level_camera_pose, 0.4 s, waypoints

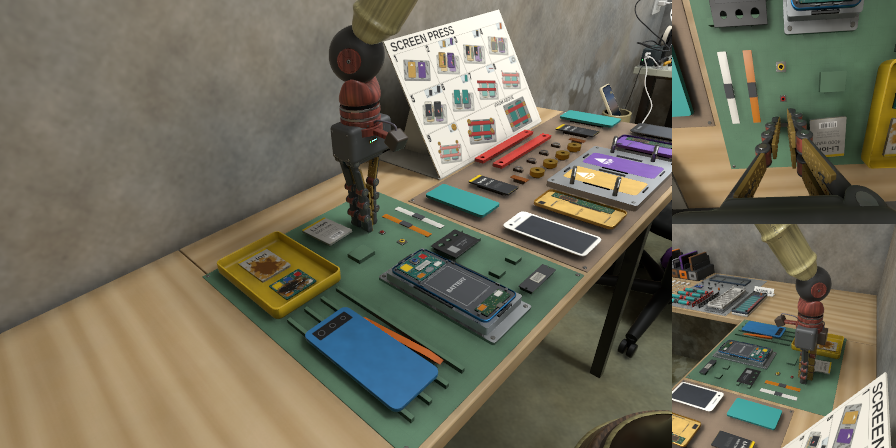R 18 417 701, 0 100 0, -75 0 -66, 11. Camera 437, -5 52 85, 100 9 0
R504604425500600500425500434011

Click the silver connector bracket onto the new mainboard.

R504601425500600501425500434009
